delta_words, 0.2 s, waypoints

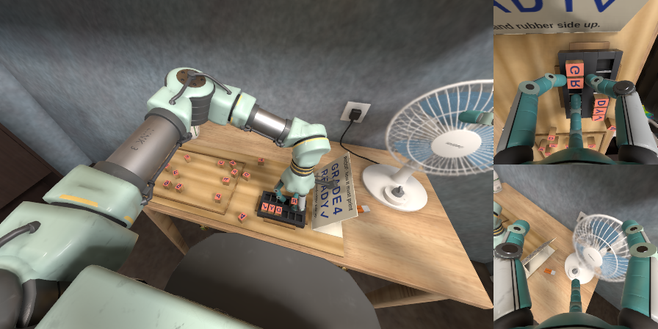R 418 158 238, -11 41 91, 99 15 6, 142, tips 0 -82 147, 71 41 147, -71 41 147. L 143 502 310, 0 100 -3, 22 -3 -98, 34, tips 0 25 147, 22 -13 146, -21 -12 146. Base. Head 16 47. Camera 546, 0 73 68, 100 0 0

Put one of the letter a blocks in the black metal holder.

R right 0 tipaway 0 L left 2 up 12 away 4 close 1i500500499m499500500 B500500500
